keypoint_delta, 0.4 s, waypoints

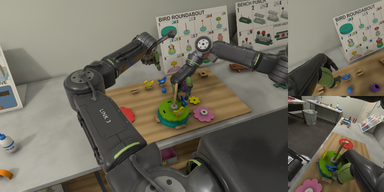R 139 553 573, 10 94 -33, -97 1 -26, 7, tips 15 31 124, 15 62 125, 7 44 65, -10 42 58, -22 41 53. L 42 500 736, 34 93 12, 32 0 -95, 10, tips 15 -29 124, 15 -64 126, 6 -43 74, -10 -40 66, -21 -39 59. Base. Camera 641, -2 68 73, 100 4 0

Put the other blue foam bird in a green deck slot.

R498485506505501501496501498t500498500i500503500m500500506r500499506l500499505 L500515500501501496498501505t500500500i500499500m500500500r500500500l500500500 B500500500
